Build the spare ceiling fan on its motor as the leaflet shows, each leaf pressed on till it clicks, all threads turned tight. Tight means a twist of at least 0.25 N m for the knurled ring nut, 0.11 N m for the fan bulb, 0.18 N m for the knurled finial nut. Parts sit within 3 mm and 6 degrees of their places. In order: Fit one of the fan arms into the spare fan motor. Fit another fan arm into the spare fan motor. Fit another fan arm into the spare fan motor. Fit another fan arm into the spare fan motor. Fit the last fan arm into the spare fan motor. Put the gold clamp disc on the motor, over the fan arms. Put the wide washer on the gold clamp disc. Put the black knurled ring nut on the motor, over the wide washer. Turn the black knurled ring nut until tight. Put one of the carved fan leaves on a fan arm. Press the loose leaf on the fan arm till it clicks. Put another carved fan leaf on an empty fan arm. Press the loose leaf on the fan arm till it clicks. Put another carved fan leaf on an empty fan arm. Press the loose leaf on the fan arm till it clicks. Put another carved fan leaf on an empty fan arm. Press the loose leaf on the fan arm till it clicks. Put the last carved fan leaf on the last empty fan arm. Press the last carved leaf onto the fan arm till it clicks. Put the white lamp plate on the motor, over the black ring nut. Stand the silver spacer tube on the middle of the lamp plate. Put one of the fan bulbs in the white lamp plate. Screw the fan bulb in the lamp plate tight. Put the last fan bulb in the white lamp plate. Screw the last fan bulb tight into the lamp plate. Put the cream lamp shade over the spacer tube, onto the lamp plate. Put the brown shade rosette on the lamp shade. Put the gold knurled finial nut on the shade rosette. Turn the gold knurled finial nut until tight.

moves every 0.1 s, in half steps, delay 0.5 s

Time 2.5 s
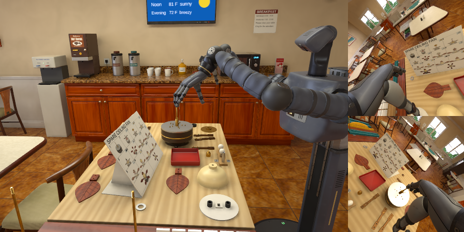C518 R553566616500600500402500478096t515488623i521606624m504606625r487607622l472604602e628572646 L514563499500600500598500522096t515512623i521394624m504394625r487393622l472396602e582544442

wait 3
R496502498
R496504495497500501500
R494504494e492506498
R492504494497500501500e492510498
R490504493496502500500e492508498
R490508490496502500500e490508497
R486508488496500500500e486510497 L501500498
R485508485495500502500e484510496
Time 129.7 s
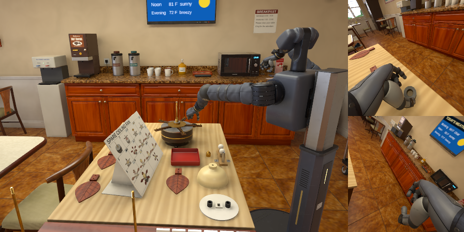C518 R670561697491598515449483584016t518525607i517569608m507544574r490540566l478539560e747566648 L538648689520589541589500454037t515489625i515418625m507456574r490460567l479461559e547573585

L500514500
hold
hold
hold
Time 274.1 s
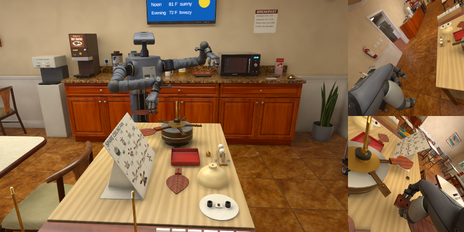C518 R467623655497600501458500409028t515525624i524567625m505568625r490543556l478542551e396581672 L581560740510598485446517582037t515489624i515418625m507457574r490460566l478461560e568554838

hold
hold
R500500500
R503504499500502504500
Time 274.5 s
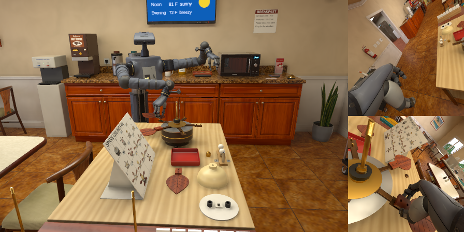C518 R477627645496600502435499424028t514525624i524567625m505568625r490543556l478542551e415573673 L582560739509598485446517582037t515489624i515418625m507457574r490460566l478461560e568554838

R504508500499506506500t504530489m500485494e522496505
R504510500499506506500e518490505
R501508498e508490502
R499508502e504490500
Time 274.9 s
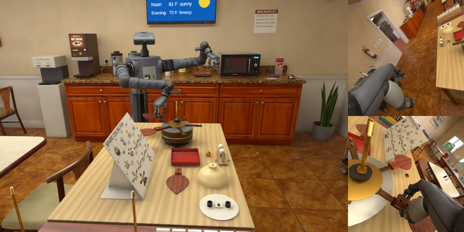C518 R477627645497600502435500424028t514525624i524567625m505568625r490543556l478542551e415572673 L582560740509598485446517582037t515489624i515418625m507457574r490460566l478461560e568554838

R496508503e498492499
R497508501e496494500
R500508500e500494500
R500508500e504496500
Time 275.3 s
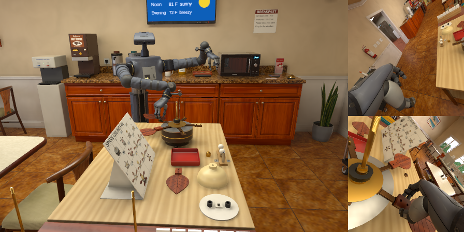C518 R477629645493600502432497426028t514525624i524567625m506568625r490543556l478542551e419572674 L582560740509598485446517582037t515489624i515418625m507457574r490460566l478461560e568554838

Re500496500
R499502502
hold
hold
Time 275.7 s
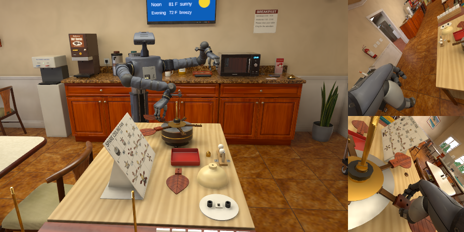C518 R477631645493600502432497426028t514525624i524567625m506568625r490543556l478542551e419570674 L582560740509598485446517582037t515489624i515418625m507457574r490460566l478461560e568554838

R500502500t502519495i499490498m500490497
Rt500503500i500498500m500498500
R500500500t500499500i500501500m500501500
Rt500498500i500502500m500502500
R500498500t500497499i500503499m500503499
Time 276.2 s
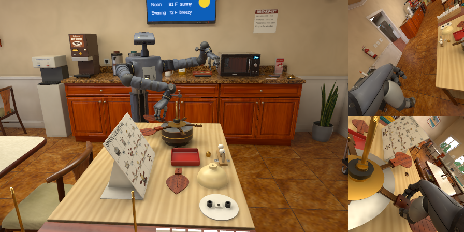C518 R477632645493600502432497426028t514525624i524568625m506568626r490543556l478542551e419569674 L582560740509598485446517582037t515489624i515418625m507457574r490460566l478461560e568554838

R500494500t500495500i500506500m500506500r500499501l500499501
R500486500t500495500i500506500m500506500r500499502l501498504
R498480499m500504500r500498506l500499503e496480498
R493480492r500499504l501498505e490474497
R485486485499500497500l500500503e485478494
R475496475498498492500r500500502l500500503e464488490
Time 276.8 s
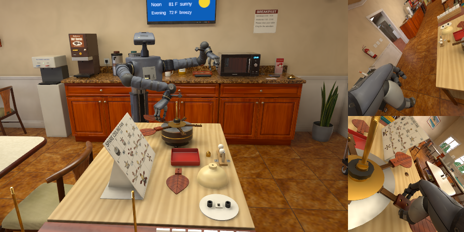C518 R477632645493600502432497426035t514521624i524571625m506572626r490543556l478542551e419569674 L582560740509598485446517582037t515489624i515418625m507457574r490460566l478461560e568554838

R467502469495496488500l500500502e448494488
R476504478498496492500r500500502
R492500494500498496500r500500502l501500501
R502498501r500500502l501500501
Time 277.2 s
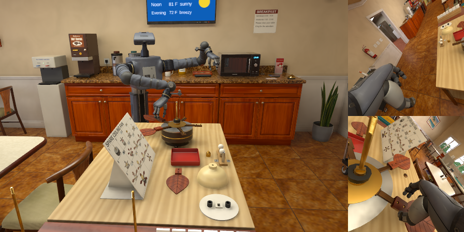C518 R476628644494600502432497426045t514517624i524576626m506577626r490541561l478540556e419566674 L582560740509598485446517582037t515489624i515418625m507457574r490460566l478461560e568554838

Rr500500502
R500502500r500500502
R498508499l500499501
R498516499
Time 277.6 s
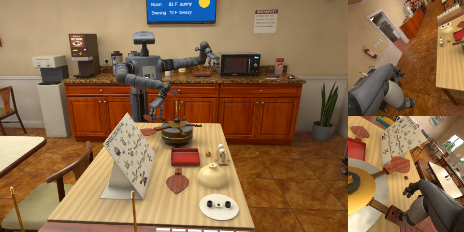C518 R471628639500600500434500425045t514517624i524576626m506577626r490541563l478540558e411564672 L581560739510598485446517582037t515489624i515418625m507457574r490460566l478461560e568554839

R500518500
R500524500t501501501
R498530499
R498534499t502499501
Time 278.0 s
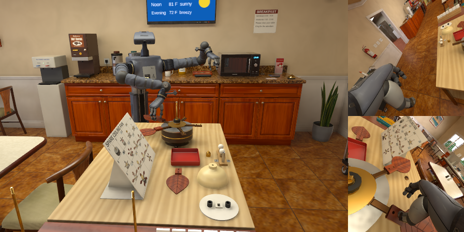C518 R472628639500600500434500425045t514517624i524576626m506577626r490541566l479540559e410564672 L582560740509598485446517582037t515489624i515418625m507457574r490460566l478461560e568554839

R496534498
Rt503498501
R498526499
R498520499
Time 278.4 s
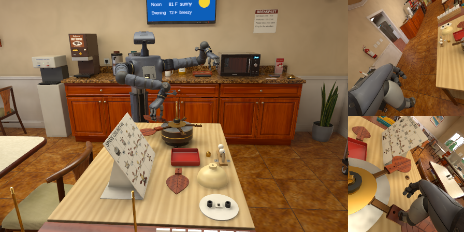C518 R472629639502600500434501425043t513518624i524576626m506577626r490541566l478539560e410565672 L581560740509598485446518582037t515489624i515418625m507457574r490460566l478461560e568554839

R498512499t503498502
R498506499t504498502
R500498500
R500492500
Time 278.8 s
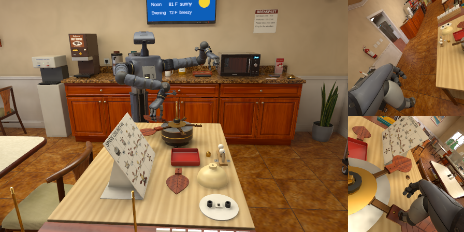C518 R472629639503600500434502425044t514518624i524576626m506577626r490541566l478539560e410566672 L581560740510598485446518582037t515489624i515418625m507457574r490460566l478461560e568554839

Rt502499500
Rt499501499
R499498502t498501499
Rt498501499
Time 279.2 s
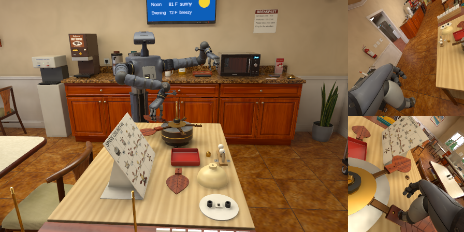C518 R471629639501600501434501425044t515517625i524576626m506577626r490541566l478539560e410565672 L581560740509598485446517582037t515489624i515418625m507457574r490460566l478461560e568554839

hold
Lt500503501i501496501m499500505
Lt500509501i504489501m498495523
Lt500517500i505483500m498472544
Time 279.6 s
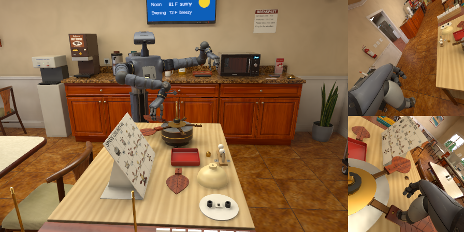C518 R472628639500600500434500425045t517517625i524576626m506577626r490541566l478539560e410565672 L582560740509598485446517582037t515489624i515418625m507457574r490460566l478461560e568554839

Lt501518498i505486499m501448542
Lt501513497i503490498m503449524
Li504494499m501465506
Lm500484500
Lt500501500
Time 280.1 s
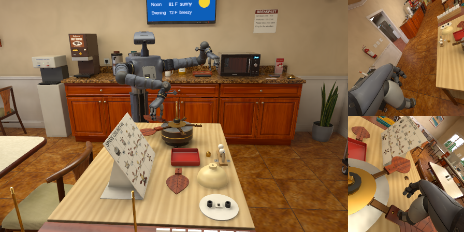C518 R472628639500600500434500425044t515517624i524576626m506577626r490541566l478539560e410565672 L582560740509598485446517582044t515493625i516412626m505457583r490460566l478461560e568554839

hold
hold
hold
R489472499499492502500 L480518487502504501500t500486501i500511501m500509500
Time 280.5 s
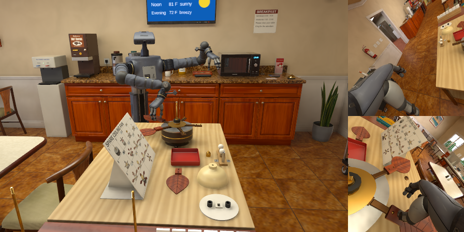C518 R471628639500600500434500425044t515517624i524576626m506577626r490541566l478539560e410565672 L582560740509598485446517582096t515511623i522395624m507401625r490460566l478461560e568554839

R475440500496480503500e456460493 L456538472502508501500t500483501i500514501m500513500e502500492
R454416501495464502500e422444493 L433556460502512501500t500485501i500513500m500513500e507510479
R438404501496450503500e390442498 L422564451502514501500t499487500i500511500m500512500
R429396501494442503500e378446508 L416572449504516502500t500494500i500512500m500512500
R428400500494440503500e374456519 L417570447504516502500t500495500i500505500m500511500
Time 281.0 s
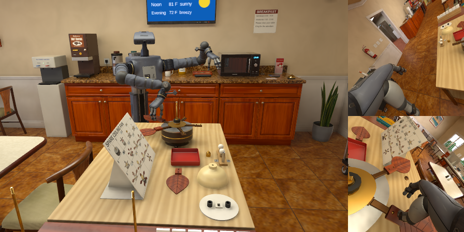C518 R471628639500600500434500425044t515517624i524576626m506577626r490541566l478539560e410565672 L582560740509598485446517582096t515512623i524394624m506394625r490460566l478461560e568554839

R429400501494442503500e369470530 L417572447504516502500t500496500i500505500m500505500
R428400503493442501500e372482541 L417574447504516502500t500496500m500503500
R427400502493442501500e376492550 L416572449504516502500t500499500i500501500m500501500
R425400501494442499500e386500557 L418572450504516502500t500493499i500504499m500505499r500500499l501500499
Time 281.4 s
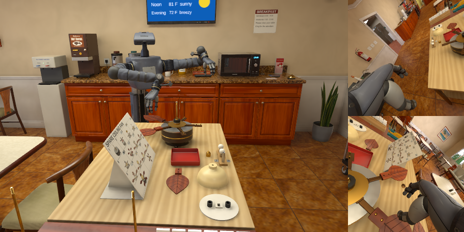C518 R463611639499600496455496411044t515517624i524576626m506577626r490541566l478539560e395554671 L569572732507599486453515587068t515493624i524412625m506410625r490460566l478461560e570555834

R427400502494442499500 L419572448504516502500t500497500i500502500m500501500r499500500l501500500
R429402501492444498500 L419572448504516502500t500490499i499505499m500504499r500500498l500500498
R442422498495454497500 L419572448504516502500t500503501i500499501m500498501r500500501l500500501
R458444498496466498500 L419572448504514502500l500500501
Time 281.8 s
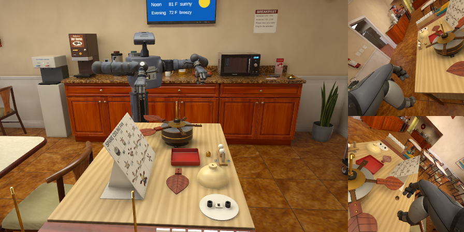C518 R447589639500600490498490401044t515517624i524576626m506577626r490541566l478539560e367547677 L551587720505599489463512592052t515487624i524420625m506420625r490460566l478461560e572557821

R480470499498480499500 L419574448504516500500i500497500
R494492499 L419572448503516499500t500502500e470536416
L419572448502516501500e464536419
L417572447502516501500e456538420
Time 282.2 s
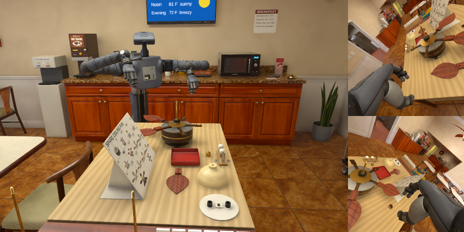C518 R431567639506599486539484409044t515517624i524576626m506577626r490541566l478539560e344549689 L533603709502600492475509596044t515481624i524423625m506423625r490460565l479461559e572563804

L416572449504516502500
L418572450504514500500
L419572448503514499500
L421568449503516499500
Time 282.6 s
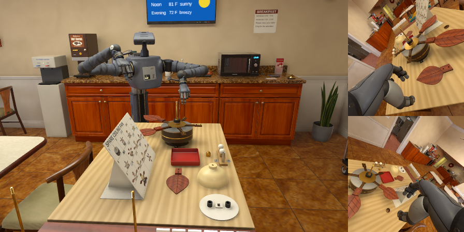C518 R426560639510598485554482417044t515517624i524576626m506577626r490541566l478539560e340550693 L515619698501600495486505599050t515485625i523421625m506421626r490460566l479461560e566571784

L436556459502512501500e445526450
L454540471500508500500
L479520484
L495506497500502500500
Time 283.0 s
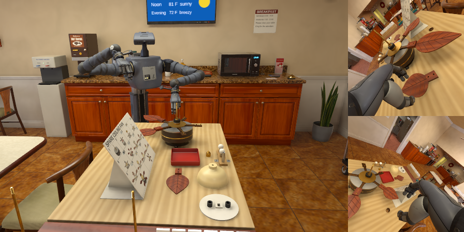C518 R426560639510598485553482417044t515517624i524576626m506577626r490541566l478539560e340550693 L497635686500600498498502600050t515486625i523421625m506421626r490460566l479461560e556580767

L502500501
hold
hold
hold
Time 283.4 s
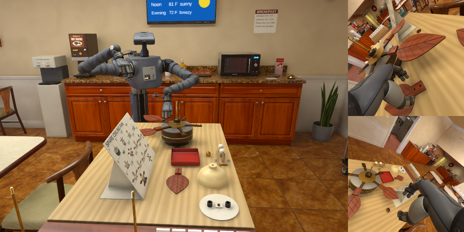C518 R426560638510598485553482417044t515517624i524576626m506577626r490541566l478539560e340550693 L482647677500600500507500600050t515486625i523421625m506421626r490460566l479461560e543586756

L500514500
L500528500
L499542502
L500548500
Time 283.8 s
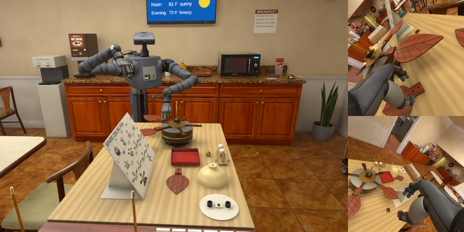C518 R426560639510598485553482417044t515517624i524576626m506577626r490541566l478539560e340550693 L482648677500600500508500600050t515486625i523421625m506421626r490460566l479461560e543586756

L499542502
L500530500
L499516502
hold
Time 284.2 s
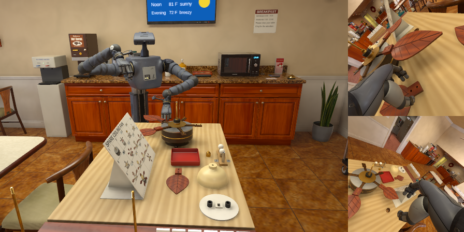C518 R426560639510598485553482417044t515517624i524576626m506577626r490541566l478539560e340550693 L481652677500600500508500600050t515486625i523421625m506421626r490460566l479461560e542588756

L500500500
hold
Lt500495500i500504501m500505500
hold
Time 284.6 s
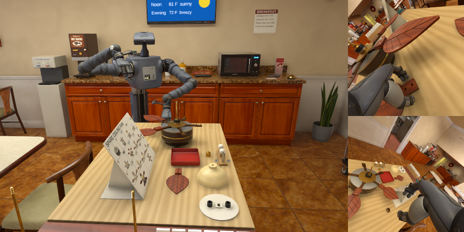C518 R426560639510598485553482417044t515517624i524576626m506577626r490541566l478539560e340550693 L481660677500600500508500600050t515486625i523421625m506421626r490460566l479461560e540593757

Lt500495500i500505500m500506500
Lt500495500i500506500m500506500
Lt500495500i500506500m500506500
Lt500495500i500506500m500506500
Lt500495500i500506500m500506500
Lt500498499i500502499m500502499
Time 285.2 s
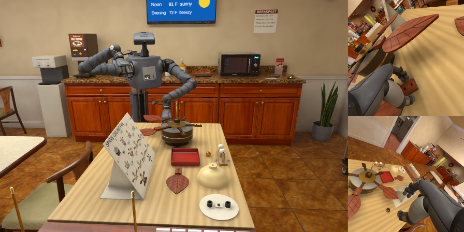C518 R426560639510598485553482417044t515517624i524576626m506577626r490541566l478539560e340550693 L481660677500600500508500600043t515482625i523424626m506425626r490460566l479461560e540594757

Lt501487497i500506498m500506497r500500499l500500499
Lt502474492i499511496m500511495r500500497l501500497
Lt503467489i498515496m499515494
Lt503468489r500500497l501500497
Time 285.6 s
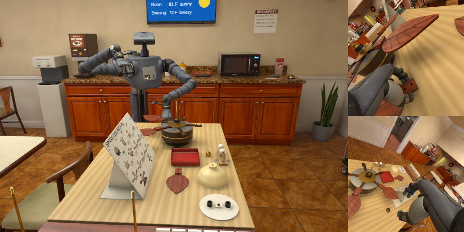C518 R426560639510598485553482417044t515517624i524576626m506577626r490541566l478539560e340550693 L481660677500600500508500600032t515478625i523431626m506431626r490460566l479461560e540594757

Li498515496r500500497l501500497
Li498516495m500515494r500500497
Lr500500497l500500498
L502494501498498499500
L509472505498496499500r500499497l500499498e512482502
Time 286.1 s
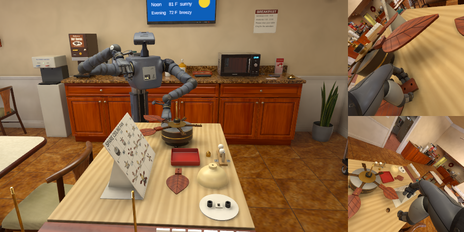C518 R426560639510598485553482417044t515517624i524576626m506577626r490541566l478539560e340550693 L481660677500600500508500600029t515476624i524433625m506433625r490460564l479461557e540594757

L519450510500490500500e524470506
L544436524500476500500e539470521
L568434538500464500500r499499499l500499499e548476537
L582434546500456500500e552472543
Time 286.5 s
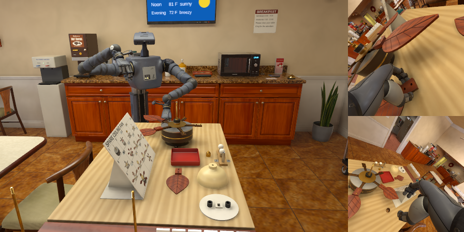C518 R426560639510598485553482417044t515517624i524576626m506577626r490541566l478539560e340550693 L481660677500600500508500600028t515476624i523432625m506432625r490460560l479461554e540594757

L586438548501454498500e547470543
L587440549501456498500r500499499l500499499e544470544
L587440549503456499500e540470544
L587442549503456499500e537470545
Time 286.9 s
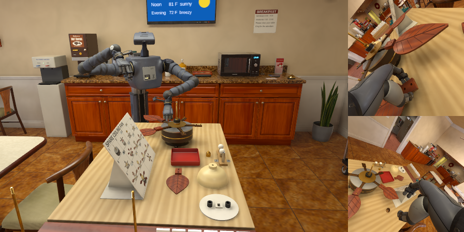C518 R426560639510598486553483417044t515517624i524576626m506577626r490541566l478539560e340551693 L486652679500600500499500600028t515476624i523433625m506432625r491459558l479460552e545589759

L588440547501456498500e533470545
L589442550501454498500e530472546
L586444548503456499500e528468545
L570454539503464499500
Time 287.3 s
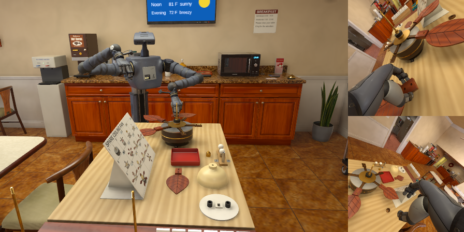C518 R426560639510598485553482417044t515517624i524576626m506577626r490541566l478539560e340550693 L504638690501600499466501594028t515476624i523433625m506432625r490458557l478459551e555583769

L549466526503474499500
L526484514503486499500
L510494503
hold
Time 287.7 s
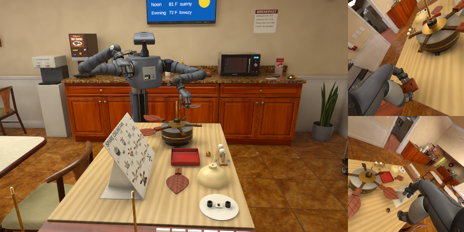C518 R426560639510598485553482417044t515517624i524576626m506577626r490541566l478539560e340550693 L523625700501600500437501578028t515476624i523433625m506432625r490458556l478458551e563577779

hold
B500500499
B500500493
B500500482
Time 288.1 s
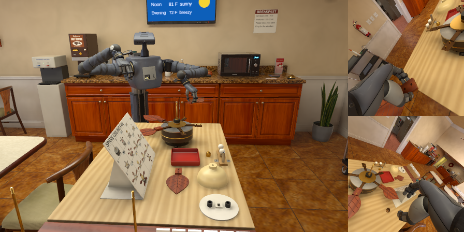C518 R426560639510598485553482417044t515517624i524576626m506577626r490541566l478539560e340550693 L534618706501600501423500564028t515476624i523433625m506432625r490458556l478458551e566573785

B500500468
R496500500 B500500456
R493500501 L496498498 B500500445
B500500437
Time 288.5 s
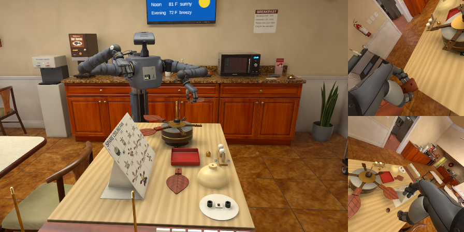C518 R426560639510598485553482417044t515517624i524576626m506577626r490541566l478539560e340550693 L535618706501600501423500564028t515476624i523433625m506432625r490458556l478458551e566573785

L497498501 B500500430
L497500501 B500500426
R499498502500502500500 B500500424
B500500425
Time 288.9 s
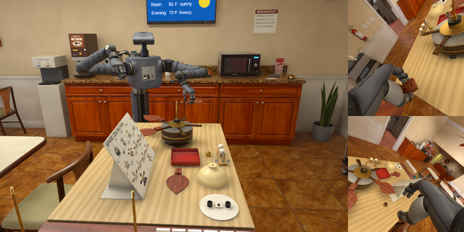C518 R412560640508598485546483413044t515517624i524576626m506577626r490541566l478539560e331550701 L527618698501600501429500570028t515476624i523433625m506432625r490458556l478458551e564573773

B500500427
B500500432
B500500439
B500500449
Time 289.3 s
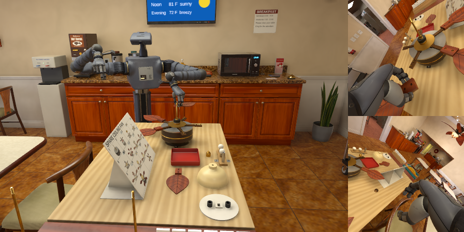C518 R380560648505598483527483405044t515517624i524576626m506577626r490541566l478539560e313551724 L503618681502600501445500583028t515476624i523433625m506432625r490458556l478458551e556573747

R503500499 B500500460
L504498500 B500500472
R504500497 B500500485
R504500497 L504500500
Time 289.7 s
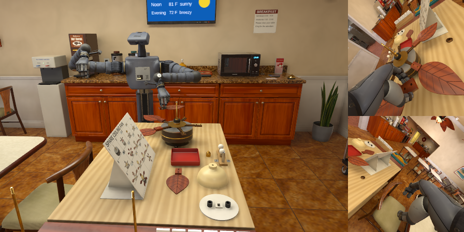C518 R348560663501598483505482402044t515517624i524576626m506577626r490541566l478539560e300551752 L476618668502600501464500593028t515476624i523433625m506432625r490458556l478458551e542573721

R504500497500498500500
hold
hold
hold
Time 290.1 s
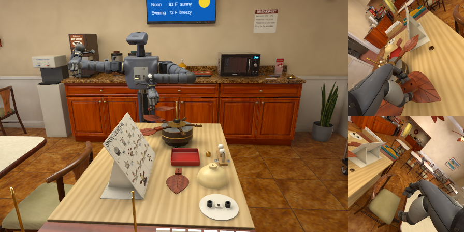C518 R332560675499598482492482402044t515517624i524576626m506577626r490541566l478539560e295551770 L459618664502600500477500597028t515476624i523433625m506432625r490458556l478458551e531573708

L530500495500488500500
L564500491500474500500
L591500487500460500500
L608498485501454498500e540494531
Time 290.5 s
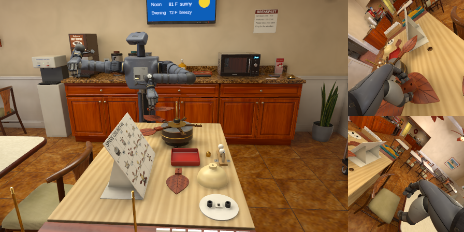C518 R331560675499598483493483402044t515517624i524576626m506577626r490541566l478539560e295550770 L459618664502600500477500597028t515476624i523433625m506432625r490458556l478458551e531573707

L616498482501450498500e544488532
L616500482501450498500
L616500482501450498500
L617500481501450498500
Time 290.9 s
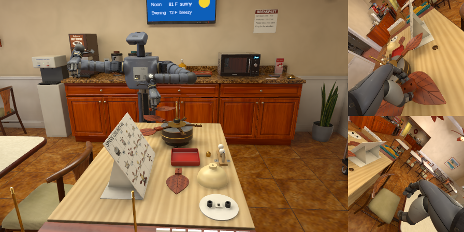C518 R331560675499598482493482402044t515517624i524576626m506577626r490541566l478539560e295551770 L465618663502600500468500595028t515476624i523433625m506432625r490458556l478458551e534574709

L616512482501450498500
L606524484501452498500e518502521
L568538491501464498500e503506506
L527546496501478498500e495512497
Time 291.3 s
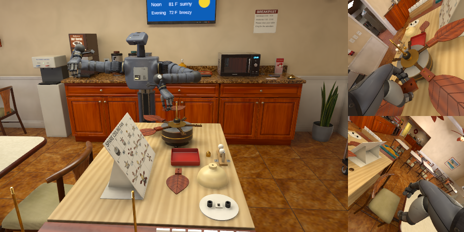C518 R331560675499598482493482402044t515517624i524576626m506577626r490541566l478539560e295551770 L489618659502600502437500577028t515476624i523433625m506432625r490458556l478458551e544572717

L503532499499490497500
L498510499498496499500
hold
hold
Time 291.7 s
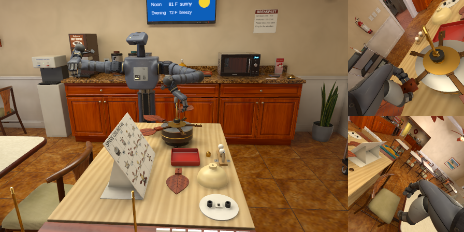C518 R331560675499598482493482402044t515517624i524576626m506577626r490541566l478539560e295551770 L514621655501600503413499549028t515476624i523433625m506432625r490458556l478458551e549573722

hold
L500504500
L498508499
L498510499503500499500
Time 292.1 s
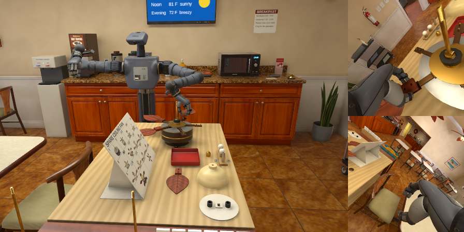C518 R331560675499598483493483402044t515517624i524576626m506577626r490541566l478539560e295550770 L517627655502600503408500539028t515476624i523433625m506432625r490458556l478458551e549574722

L500510500
L502508501500500500500
L501506503
L501508503
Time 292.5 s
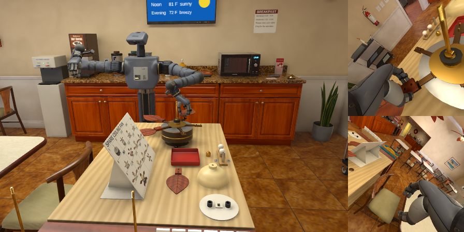C518 R331560675499598482493482402044t515517624i524576626m506577626r490541566l478539560e295550770 L517627655501600503408500539028t515476624i523433625m506432625r490458556l478458551e549575722

L502514501
L502516501
L500500500
hold
